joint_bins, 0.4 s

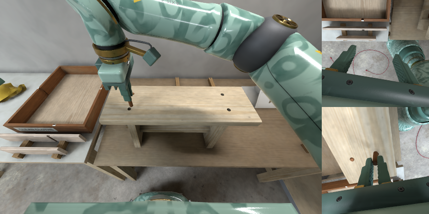R joints 106 -5 -79 85 -128 126 -42, 401 99 1072, 1 0 -100, -100 1 -1, 10. L joints 140 78 -98 112 -135 154 -40, 368 405 1161, 1 0 -100, -22 -97 0, 77. Torso joints 299. Base. Head 0 52. Camera 157 0 1327, 61 0 -79, 0 -100 0

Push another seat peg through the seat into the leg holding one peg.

122 124 126 125 126 122 131 0 128 128 128 128 128 128 128 178 128 128 128 128 128 128
